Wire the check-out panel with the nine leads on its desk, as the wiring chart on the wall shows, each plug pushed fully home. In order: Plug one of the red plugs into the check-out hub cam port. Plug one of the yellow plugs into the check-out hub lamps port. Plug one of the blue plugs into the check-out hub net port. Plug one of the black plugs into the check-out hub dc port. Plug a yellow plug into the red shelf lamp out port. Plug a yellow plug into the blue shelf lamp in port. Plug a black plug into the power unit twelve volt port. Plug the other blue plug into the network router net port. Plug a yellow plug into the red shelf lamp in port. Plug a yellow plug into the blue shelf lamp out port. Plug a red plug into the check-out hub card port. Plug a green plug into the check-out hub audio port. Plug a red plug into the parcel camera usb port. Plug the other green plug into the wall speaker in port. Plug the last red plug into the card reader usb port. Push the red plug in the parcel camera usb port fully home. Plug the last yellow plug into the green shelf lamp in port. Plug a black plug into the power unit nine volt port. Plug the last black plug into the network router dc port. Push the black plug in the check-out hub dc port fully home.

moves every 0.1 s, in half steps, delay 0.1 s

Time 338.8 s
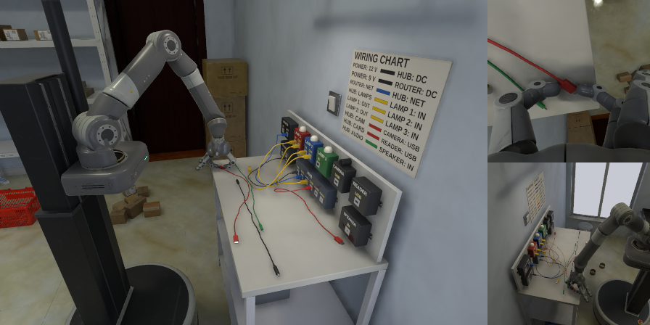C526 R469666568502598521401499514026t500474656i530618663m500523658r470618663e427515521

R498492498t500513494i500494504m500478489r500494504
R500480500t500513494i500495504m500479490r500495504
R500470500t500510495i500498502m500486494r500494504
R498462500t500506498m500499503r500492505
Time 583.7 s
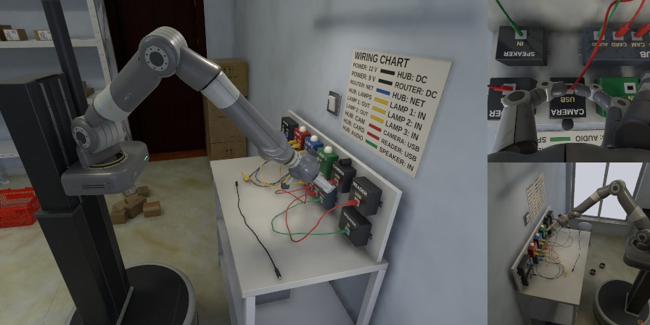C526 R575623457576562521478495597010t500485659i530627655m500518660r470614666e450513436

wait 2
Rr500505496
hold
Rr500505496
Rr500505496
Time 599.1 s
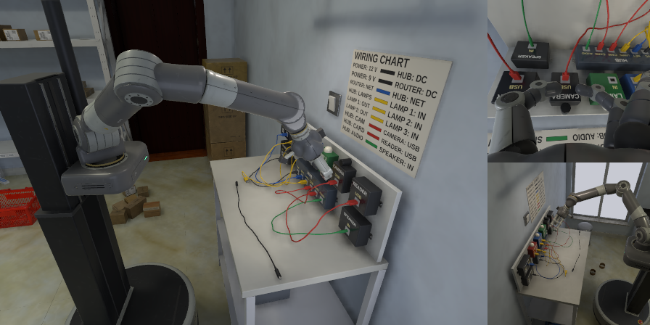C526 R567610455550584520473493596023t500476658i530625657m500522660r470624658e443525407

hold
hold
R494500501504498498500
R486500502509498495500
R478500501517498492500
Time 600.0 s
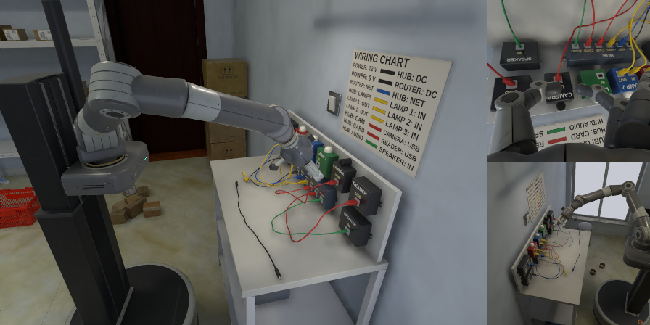C526 R559610456557573537468479592023t500476658i530625657m500522660r470624658e434529395

R453500542517518494500e470444518
R461502547510520499500
R471502540504518503500
R478504533501518506500
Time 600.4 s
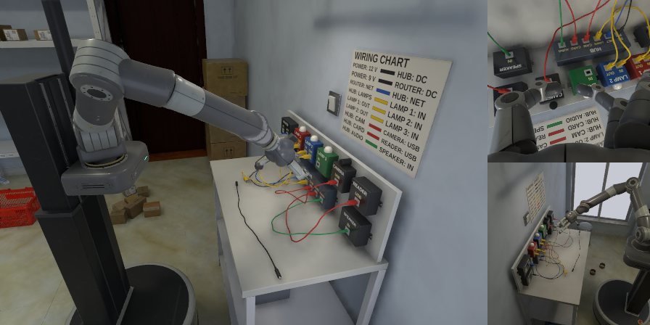C526 R550610464565566537478469593023t500476658i530625657m500522660r470624658e428519397

R480502531499518506500
R482498530499518506500
R485498524501516506500
R485498522500516504500
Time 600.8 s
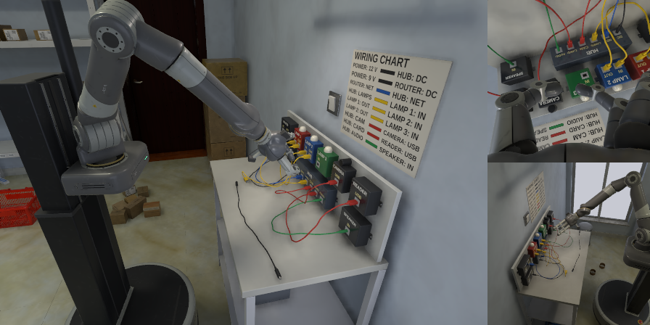C526 R546610471566569529492468594023t500476658i530625657m500522660r470624658e429500424

R485498522498516504500
R485496528498514504500
R485498526498514504500
R485500522498516504500
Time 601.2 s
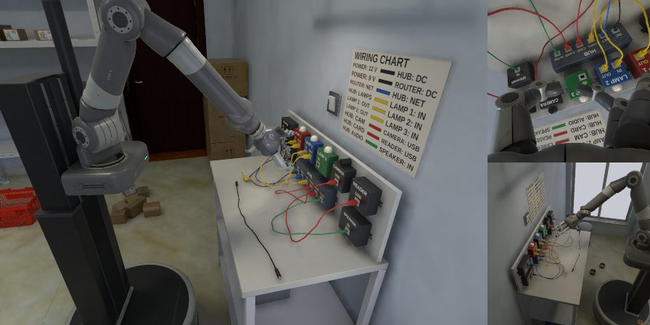C526 R543610476567571522504468595023t500476658i530625657m500522660r470624658e428492444

R485498526498516504500
R485498526499514506500
R485500522499514506500
R485500522498516504500
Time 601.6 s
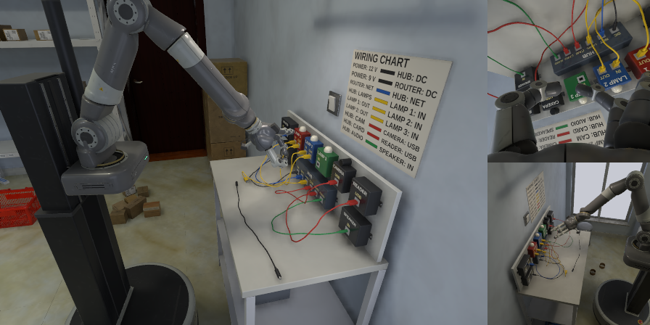C526 R540610481566573514516468593023t500476658i530625657m500522660r470624658e425489460

R485498528498514504500
R485500528498516504500
R487500522500516504500
R483500526500516504500
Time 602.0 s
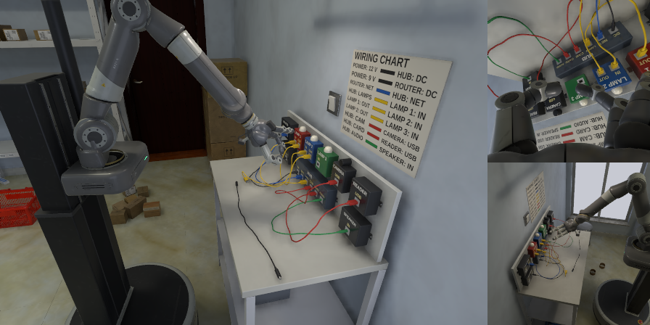C526 R536610486565575506527469591023t500476658i530625657m500522660r470624658e421488473

R483500528498516504500
R484500530499516506500
R484500530499518506500e480506551
R478500537499524506500e477508557
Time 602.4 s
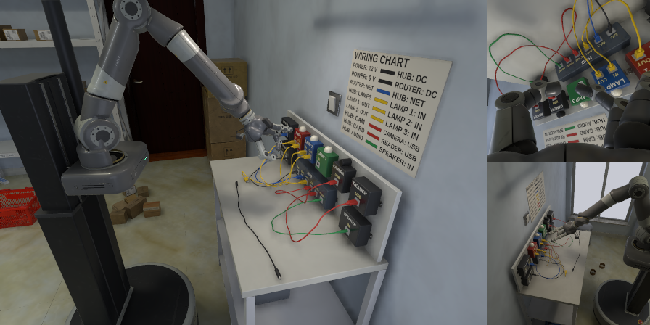C526 R533610492563578499540469587023t500476658i530625657m500522660r470624658e417489486

R472500548499530508500e474512566
R467500558499532510500
R465500559499534510500
R467500558499536510500
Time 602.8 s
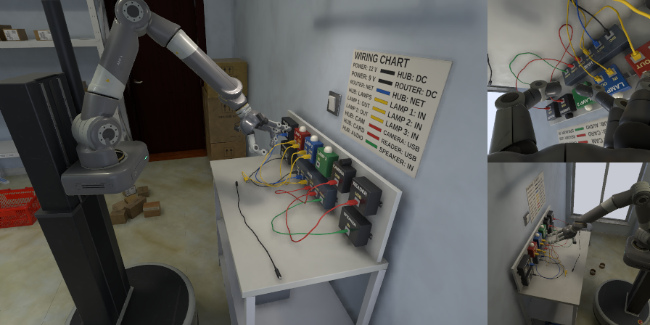C526 R526610503556582486560472575023t500476658i530625657m500522660r470624658e412491498

R467502560499536510500
R467502558499534510500
R467502556499534510500
R467500556499534512500
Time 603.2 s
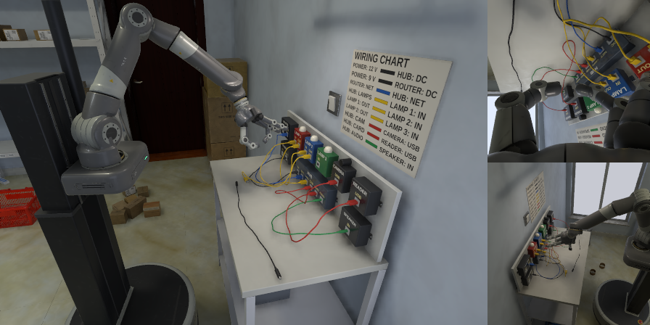C526 R518610515544585472580477556023t500476658i530625657m500522660r470624658e409496509

R467502558501534512500
R467502558501534510500
R467504556499534510500
R470524552497532510500
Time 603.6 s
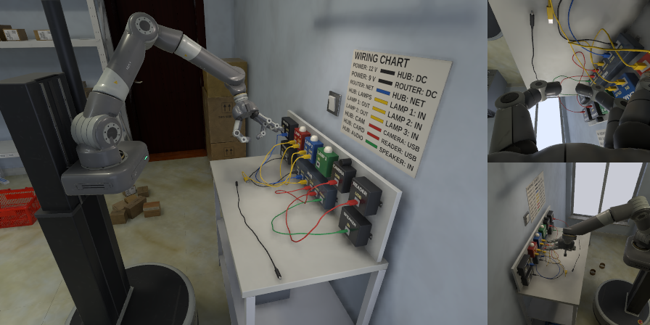C526 R510610528529588463593484533023t500476658i530625657m500522660r470624658e409502518

R473552546497530510500
R482578532495524511500
R488594518493516509500e530572547
R491600511493510505500e526574545
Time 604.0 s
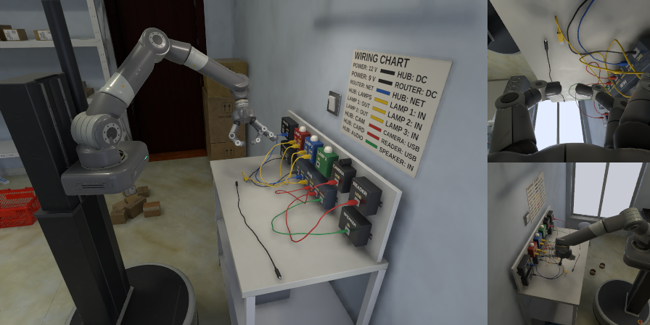C526 R505623537513588455599492513023t500476658i530625657m500522660r470624658e415514528

R493600511495508505500e527572537
R495586507497506504500
R498570502498504502500
R498550500500502500500
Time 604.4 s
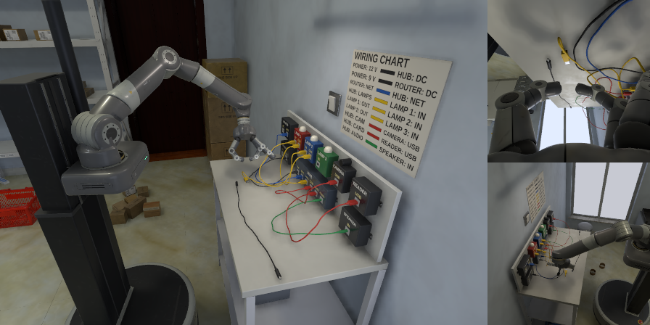C526 R504643538507586450600496508023t500476658i530625657m500522660r470624658e421531537

R498532500
R500518500
R500510500
hold
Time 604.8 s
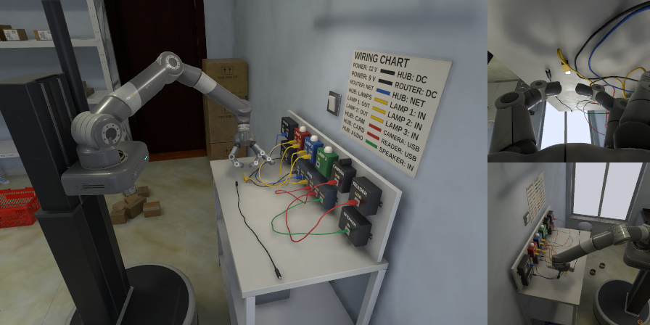C526 R503650538507586450600496507023t500476658i530625657m500522660r470624658e423536539

hold
hold
hold
R500504498500494500500
R500508498500488500500
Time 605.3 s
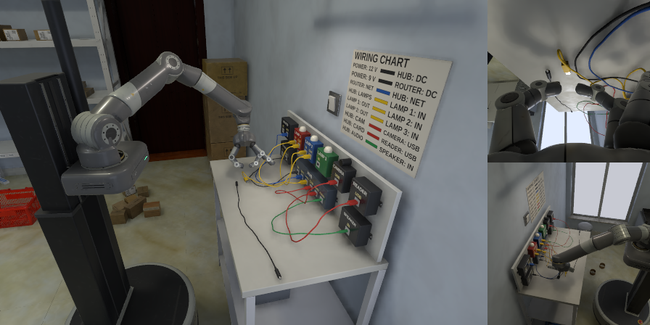C526 R503650539507587451600496508023t500476658i530625657m500522660r470624658e423536539

R500514500500482500500
R500520500500476500500
R500526500500470500500
R498526500500468500500
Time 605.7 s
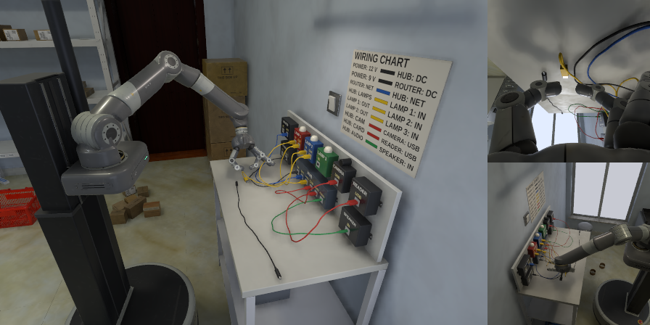C526 R504654538515587452597496523023t500476658i530625657m500522660r470624658e421535539

R498524498500472500500
R500520498500478498500
R500520500502488498500
R498520500502496500500
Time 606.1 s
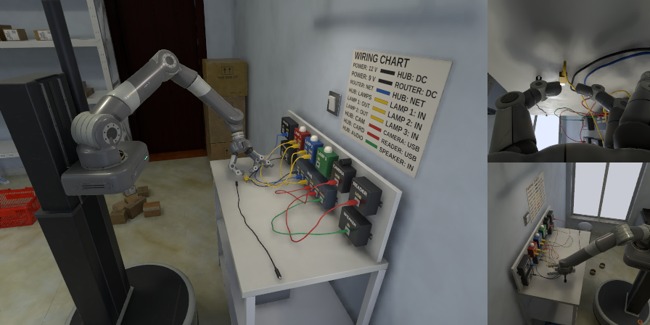C526 R504659538524586456591496541023t500476658i530625657m500522660r470624658e419534540

R500516498r500502498
R500510500
hold
R500500500
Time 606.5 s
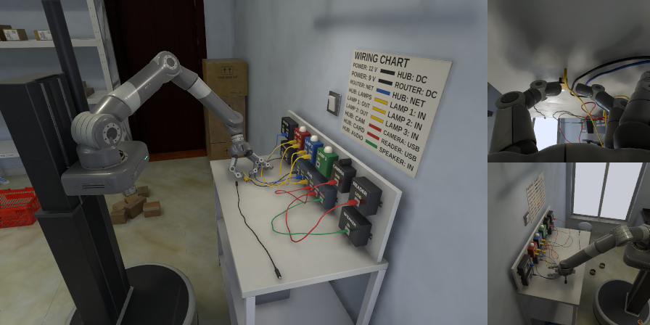C526 R503662538524587456591496542023t500476658i530625657m500522660r470624658e419535540

hold
Rt500501500
Rt500505499m500496500r500501499
Rt500505500m500495500
Rm500495500
Rt500503500m500495500
Rt500503500m500495500
